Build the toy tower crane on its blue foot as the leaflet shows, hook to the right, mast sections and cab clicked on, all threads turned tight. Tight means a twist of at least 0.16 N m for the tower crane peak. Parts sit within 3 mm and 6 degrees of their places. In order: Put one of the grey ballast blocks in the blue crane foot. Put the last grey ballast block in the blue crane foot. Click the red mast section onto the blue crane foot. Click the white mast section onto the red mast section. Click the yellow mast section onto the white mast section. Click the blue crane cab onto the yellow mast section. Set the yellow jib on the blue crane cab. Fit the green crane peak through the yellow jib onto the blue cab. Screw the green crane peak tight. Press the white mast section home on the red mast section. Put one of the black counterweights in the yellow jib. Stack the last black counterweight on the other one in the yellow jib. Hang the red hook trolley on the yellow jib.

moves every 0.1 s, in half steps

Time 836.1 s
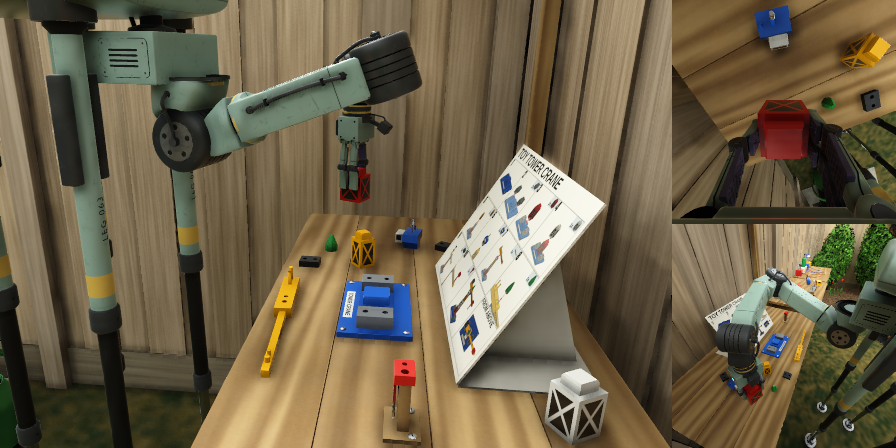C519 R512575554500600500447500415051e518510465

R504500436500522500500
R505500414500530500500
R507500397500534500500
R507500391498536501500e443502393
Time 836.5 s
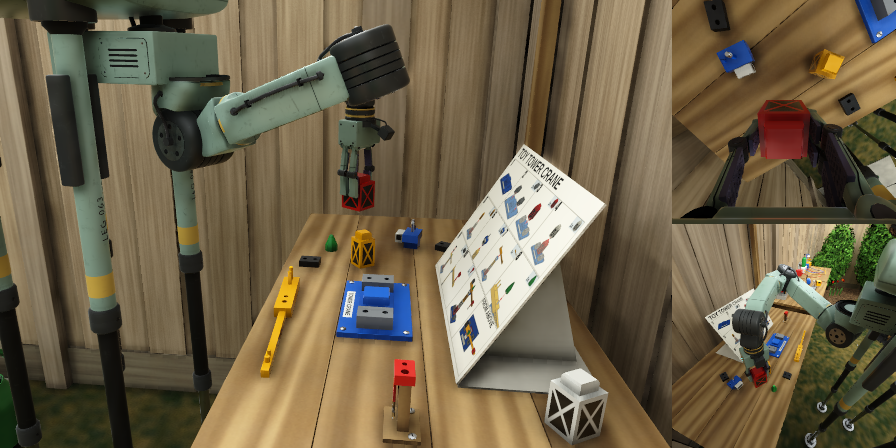C519 R513576536500600501431501428051e511509449

R507500389498538501500e434506396
R506500390498538501500e427506402
R508500386498540501500e415506404
R508500386498540501500
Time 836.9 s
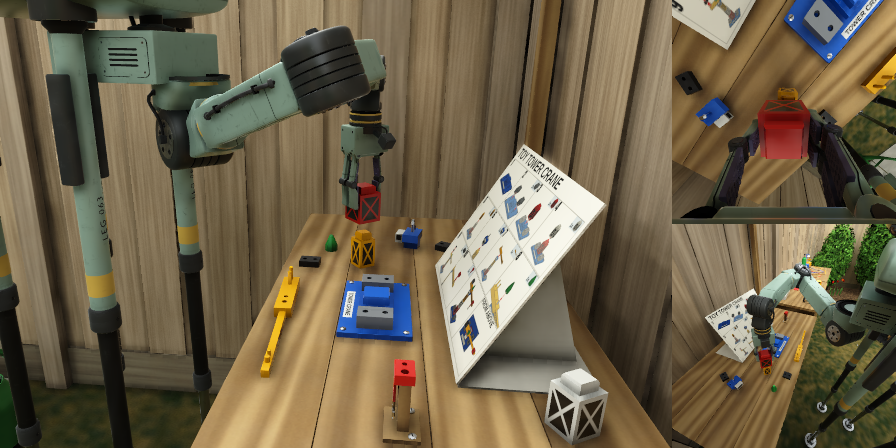C519 R514576513500600501413500450051e495511427

R507502389498538501500
R507502391498536501500
R507502391497538500500
R509504387499540498500e401518445
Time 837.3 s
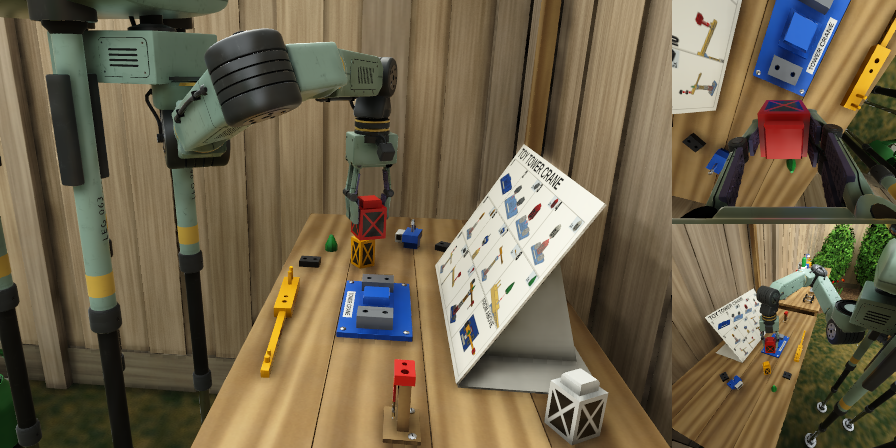C519 R515576490500600500403500475051e474512412

R509506390499538498500
R507510389498538501500
R507518397498536501500
R506526405498532501500
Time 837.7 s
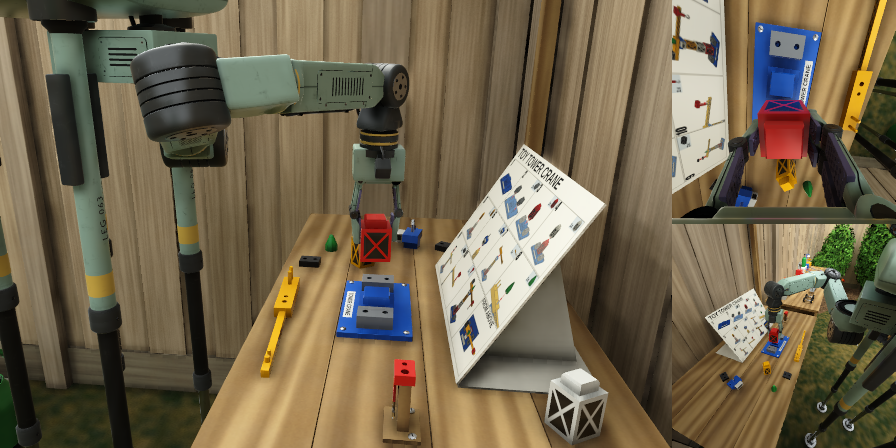C519 R517579468499600501400499502051e455516404

R506540430499524498500
R503546461499514498500
R501542486
R502528496
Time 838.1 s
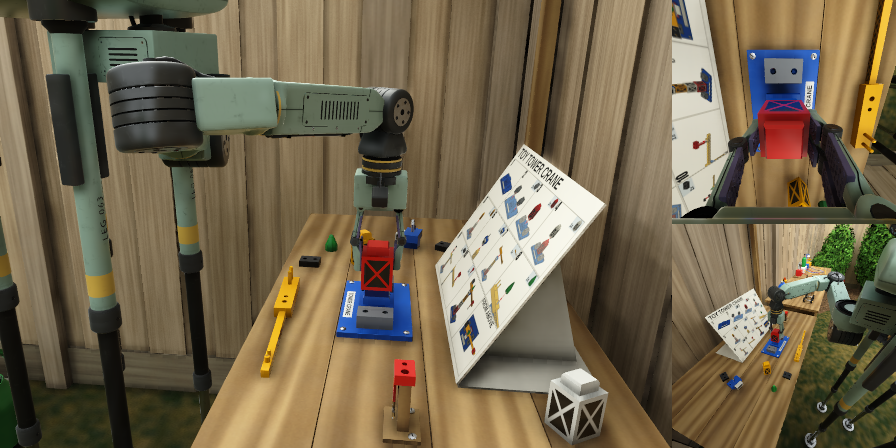C519 R517588460500600500401500511051e448520402

R500514500
R498506501500500500500
R498500501
hold
hold
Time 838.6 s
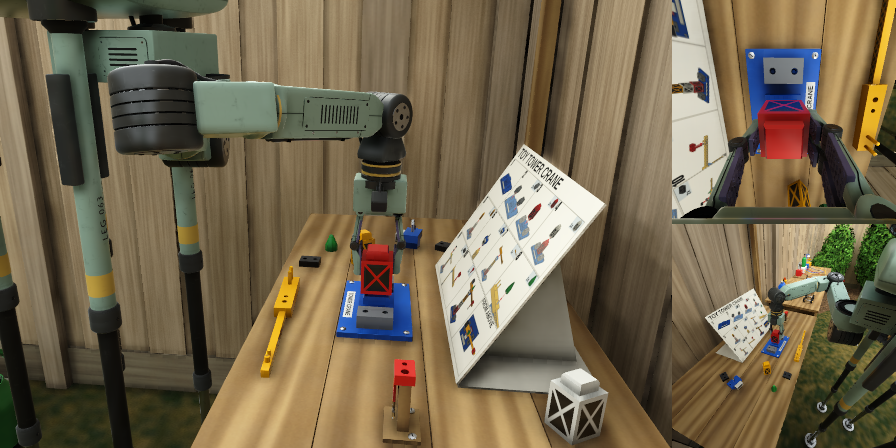C519 R517589460500600500401500511051e449521402

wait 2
R503504500
R503508500
R501514502e503512497
R500518500e503516497
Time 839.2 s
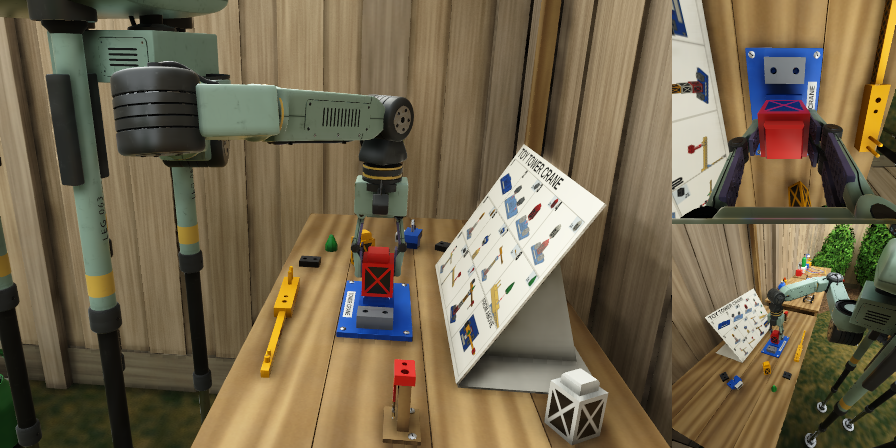C519 R518590460500600500401500511051e449522401

R500522500
R500524500
R500524500
R502522499
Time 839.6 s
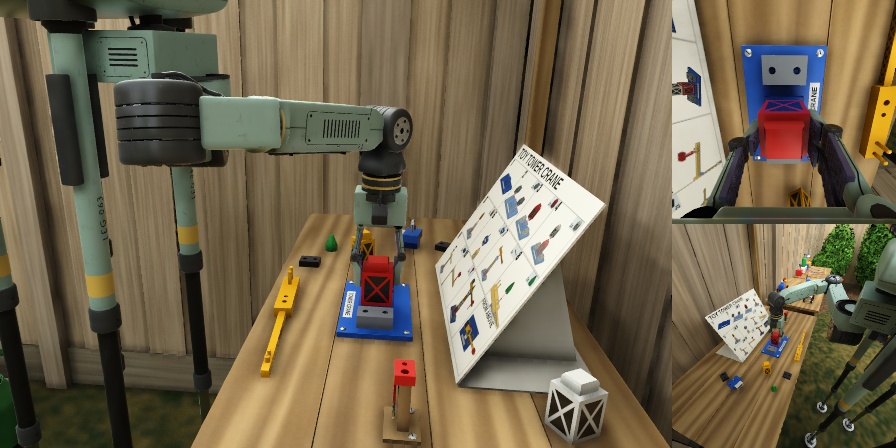C519 R518594460500600500401500511051e450524401

R503530500
R503536500
hold
hold
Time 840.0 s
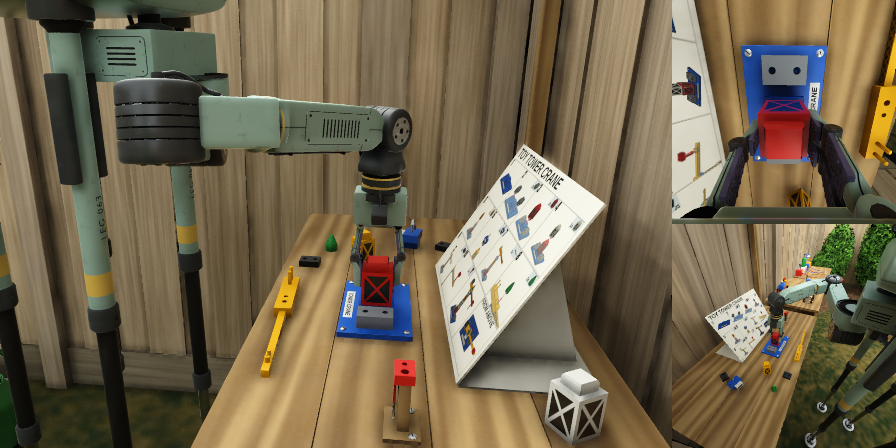C519 R518594460500600500401500511051e450524401

hold
R503530500
R503522500
R503514500
R501510502
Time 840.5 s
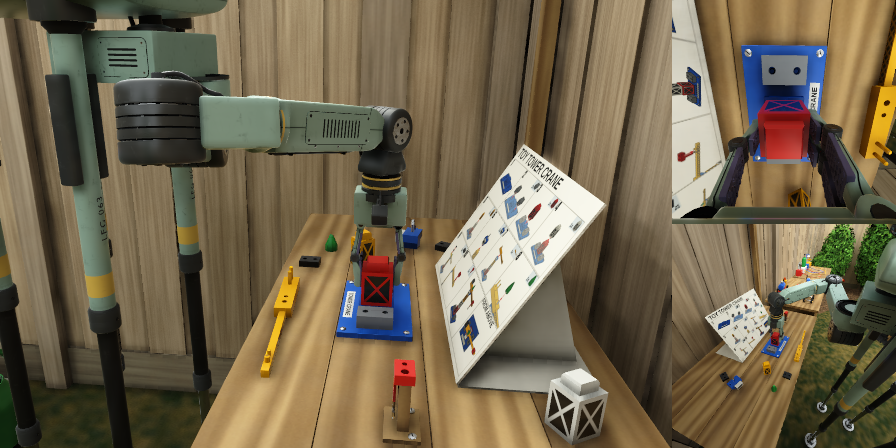C519 R518594460500600500401500511051e450524401

R501508502
hold
hold
R503508500500500500513
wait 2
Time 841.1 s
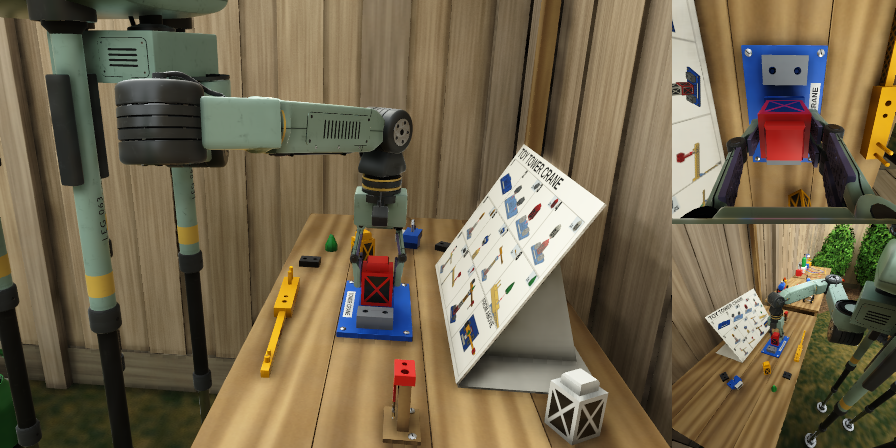C519 R518595460500600500401500511056e450524401

hold
hold
hold
R500490500
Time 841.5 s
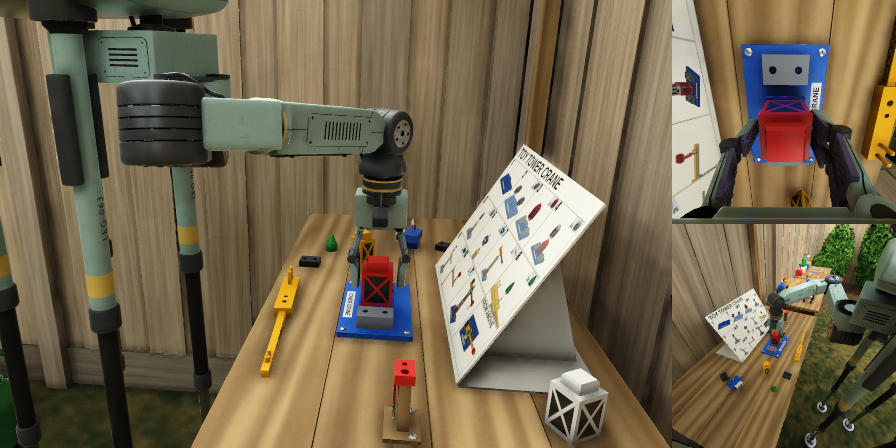C519 R518595460500600500401500511064e450524401

R500474500
R499450496500502500500
R501426489501504502500
R509426464503510500500
